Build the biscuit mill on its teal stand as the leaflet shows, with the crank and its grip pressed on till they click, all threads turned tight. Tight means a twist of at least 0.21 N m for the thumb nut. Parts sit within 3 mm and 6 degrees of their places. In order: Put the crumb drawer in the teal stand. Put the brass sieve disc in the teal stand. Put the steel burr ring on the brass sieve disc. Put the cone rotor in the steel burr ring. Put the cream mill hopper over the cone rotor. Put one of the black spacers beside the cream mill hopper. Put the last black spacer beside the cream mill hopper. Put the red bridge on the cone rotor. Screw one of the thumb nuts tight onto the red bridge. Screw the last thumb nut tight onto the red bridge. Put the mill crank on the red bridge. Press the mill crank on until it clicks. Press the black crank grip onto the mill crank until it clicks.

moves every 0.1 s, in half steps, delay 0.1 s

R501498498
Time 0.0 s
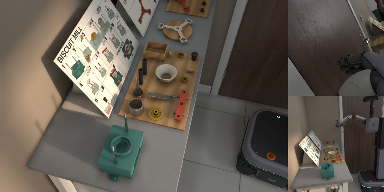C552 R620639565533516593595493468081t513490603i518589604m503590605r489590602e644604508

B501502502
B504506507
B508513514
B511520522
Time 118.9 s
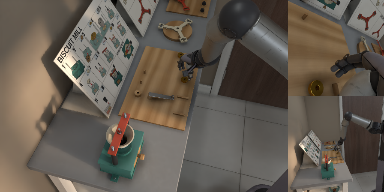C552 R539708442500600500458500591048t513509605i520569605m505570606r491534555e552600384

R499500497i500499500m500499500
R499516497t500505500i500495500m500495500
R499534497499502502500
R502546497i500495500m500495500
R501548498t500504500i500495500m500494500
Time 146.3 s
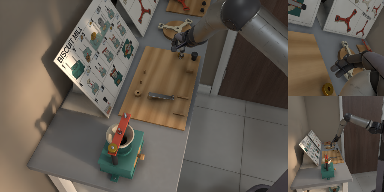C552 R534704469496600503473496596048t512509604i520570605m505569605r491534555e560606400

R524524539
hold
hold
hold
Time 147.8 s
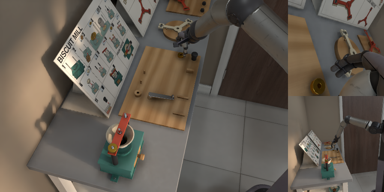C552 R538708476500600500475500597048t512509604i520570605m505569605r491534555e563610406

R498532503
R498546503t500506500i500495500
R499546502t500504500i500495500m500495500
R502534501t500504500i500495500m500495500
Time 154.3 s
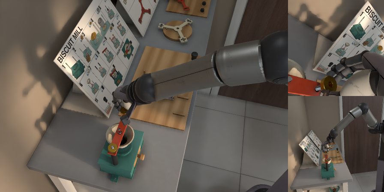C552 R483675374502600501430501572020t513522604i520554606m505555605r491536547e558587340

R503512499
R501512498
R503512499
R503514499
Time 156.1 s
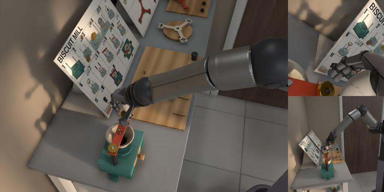C552 R481679376500600501430500572043t512507604i520562606m505563605r491535549e555591341

R465500508r500499504
R469498520t502506500r500500503
R478500531t500508500
R495500538t499509500
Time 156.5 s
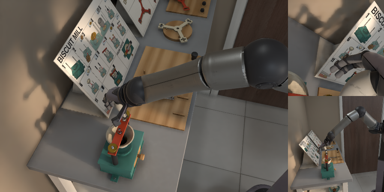C552 R475679377500600500430500572051t515504604i520568605m505568605r491534554e552593344

R513498538t497510500r500500501
R528498529t494508500
R539498517t492504500
R542498500t491499500
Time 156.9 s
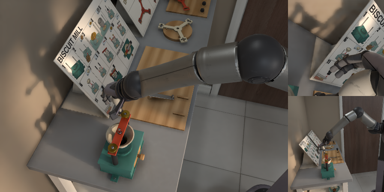C552 R476679382500600500430500572039t517516604i520568605m505568605r491534555e552592346

R537498485t493495500
R527498472t495492501
R515500464t498490501
R497498462t501489501
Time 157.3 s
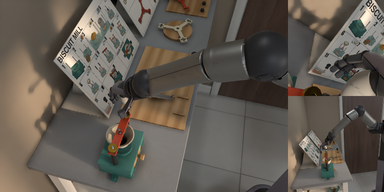C552 R481679381500600501430499572038t507517604i520568605m505568605r491534555e555590343

R485500465t504490500
R471498475t507493500
R465498488t509497500
R463498504t510501501
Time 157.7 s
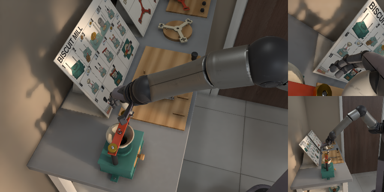C552 R480679377500600501430500572053t505503604i520568605m505568605r491534555e554592341

R469498520t510506501
R483500532t506509500
R498500538t502511500
R516498533t499511500
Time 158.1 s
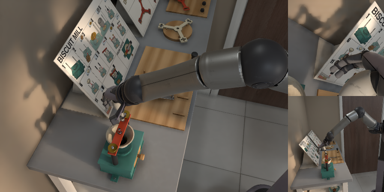C552 R475680379500600500430500572052t519503604i520568605m505568605r491534555e552594345

R528498527t496510500
R537498513
R542498500t492501500
R537500485t490496501
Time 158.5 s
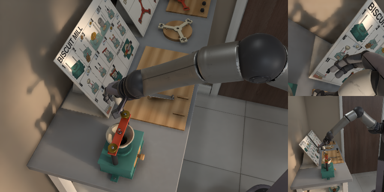C552 R477679383499600500431499572036t521519603i520568605m505568605r491534555e553592345

R529500472t489491501
R515500461t491487501
R498500457t495484501
R481500465t500485501
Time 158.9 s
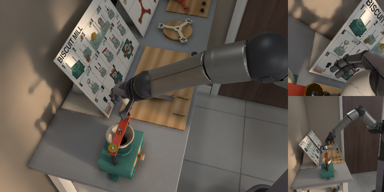C552 R482679380500600500430500572038t506517603i520568605m505568605r491534555e555591342

R468498476t505488501
R464498492t508494501
R464500507t510499501
R474500521t510505501
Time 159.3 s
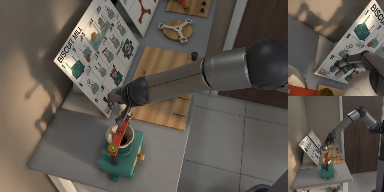C552 R478680377500600501430500571057t506499604i520568605m505568605r491534555e553593342

R486500531t508510501
R501500537t504513500
R517498536t499514500
R531498526t496513500
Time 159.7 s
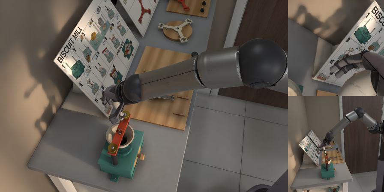C552 R475680380500600500430500572052t522503604i520568605m505568605r491534555e552594345

R540498516t491509500
R543498498t489504500
R537500485t489497501
R526500479t490492501
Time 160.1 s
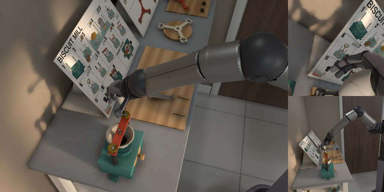C552 R479680383500600500431499572034t516521603i520568605m505568605r491534555e554591344

Rt493489501
Rt497488501
Rt500489500
Rt502492500
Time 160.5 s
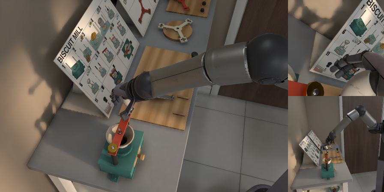C552 R482680381500600501430499572044t507511604i520568605m505568605r491534555e555591342

Rt503495500
Rt504497500
Rt504500500
R502498497t504501500
R501498496t504502500
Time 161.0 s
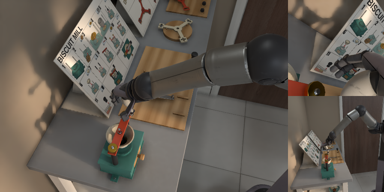C552 R482680381500600501430499572049t510507604i520568605m505568605r491534555e555591342

Rt504502500
Rt504503500
Rt505503501
Rt505503501
Rt505504501
Rt506504500
R497498491t506504500
R495498479t506505500
R489498470
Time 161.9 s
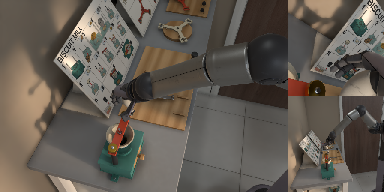C552 R482680380500600501430500571047t511508604i520568605m505568605r491534555e555591342

R478498468t507505500
R468498476t508505500
R461500490t508507500e483516515
R463500508t506508500
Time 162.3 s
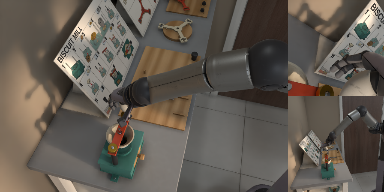C552 R478680376500600501430499571048t516507605i520568605m505568605r491534555e554592341

R471500524t502508500
R487498532t497501500
R502496533t496499500
R515496527t495498500
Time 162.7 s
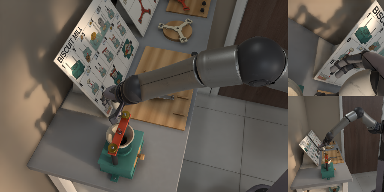C552 R475680380500600500430500572042t518513605i520568605m505568605r491534555e551594345

R527498524t494498500
R537498513t493497500
R543500501t491496500
R540500484t491492500
